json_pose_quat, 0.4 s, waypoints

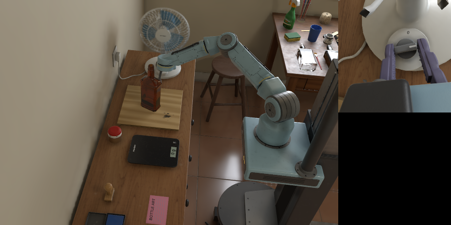R 631 -460 859, 23 -71 -67, -96 -26 -6, 32. Camera 461 1196 2061, 4 -73 -68, -99 -10 5
{"arm": {"position": [0.631, -0.460, 0.859], "rotation": [0.226, 0.715, -0.567, 0.341], "gripper": 0.032}}

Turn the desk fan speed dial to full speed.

{"arm": {"position": [0.632, -0.466, 0.861], "rotation": [0.246, 0.610, -0.675, 0.335], "gripper": 0.026}}
